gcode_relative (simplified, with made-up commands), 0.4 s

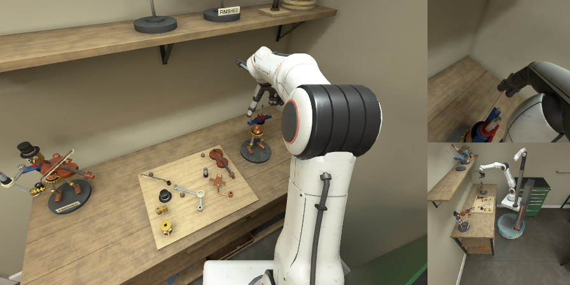R 767 -68 288, 11 9 -99, 63 -78 0, 136, tips 21 -16 175, 34 149 177, 9 149 178, -14 57 94, -31 55 85. Base. Head 0 45. Camera 23 156 803, 71 0 -71, 0 -100 0

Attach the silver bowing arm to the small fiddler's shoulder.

G91 G1 X-50.2 Y25.4 Z7.4 A-0.7 B1.3 C-12.3 S110.1
M100 (thumb) 0.1 19.8 1.8
M100 (index) 0.5 -17.6 0.3
M100 (middle) -0.1 -15.7 0.0
